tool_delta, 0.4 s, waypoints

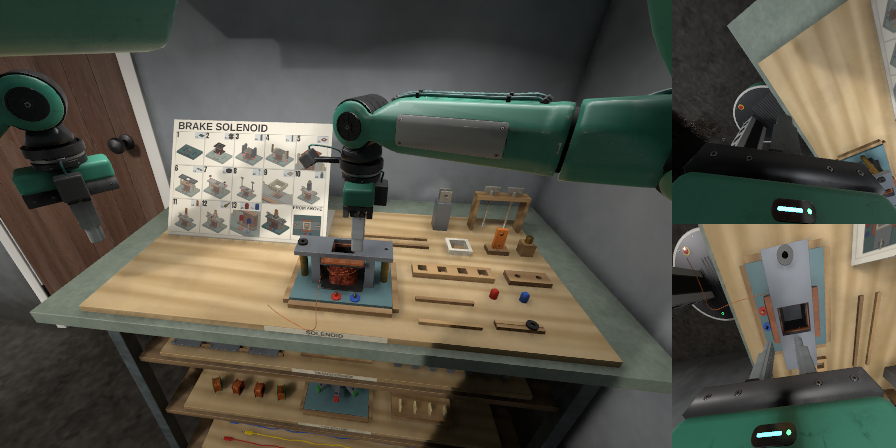R 41 306 469, 0 100 0, 13 0 99, 30. L -401 271 432, 1 100 1, 75 -1 66, 0. Base. Camera 448, 0 50 86, 100 0 0

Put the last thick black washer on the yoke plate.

R357473525500500499503 L500500500500500500500 B500500500
